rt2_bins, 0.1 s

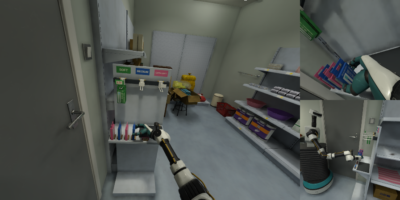R 703 -352 70, 50 82 -29, 85 -52 0, 50, tips 15 14 124, 24 79 125, 6 79 125, -10 40 58, -21 40 53. Base. Head -35 16. Camera 159 -58 602, 73 -54 -41, -56 -82 10

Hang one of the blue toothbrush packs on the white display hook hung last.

0 128 128 139 127 129 119 162 128 128 128 128 128 128 128 128 128 128 128 128 128 129 127 128 128 128 128 128
